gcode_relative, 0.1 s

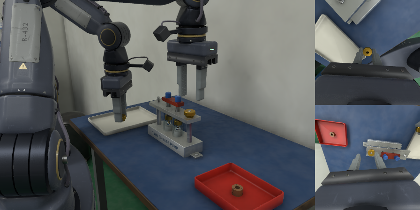R 424 -82 167, 0 0 -100, -41 91 0, 42. L 287 91 70, 0 0 -100, -53 -85 0, 26. Base. Camera 130 -674 367, 31 89 -33, 94 -34 -3

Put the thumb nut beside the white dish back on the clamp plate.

T1 G91 G1 X-2.7 Y-11.8 Z1.9 A-0.1 B-0.2 C11.5 S42.1
T2 G91 G1 X1.9 Y-0.9 Z8.8 A0.1 B0.0 C11.2 S16.3
